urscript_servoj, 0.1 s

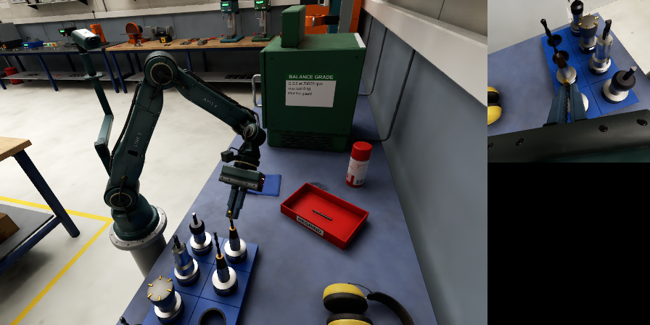R joints 13 27 112 70 54 76, 239 -237 189, -59 -43 -68, -59 81 0, 6. Camera 76 -667 662, 36 74 -57, 87 -48 -7
servoj([0.2231, 0.4684, 1.9631, 1.2276, 0.9402, 1.3292])
rq_move(240)

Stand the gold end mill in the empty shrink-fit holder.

servoj([0.2039, 0.5057, 1.9528, 1.2708, 0.9377, 1.3190])
rq_move(254)
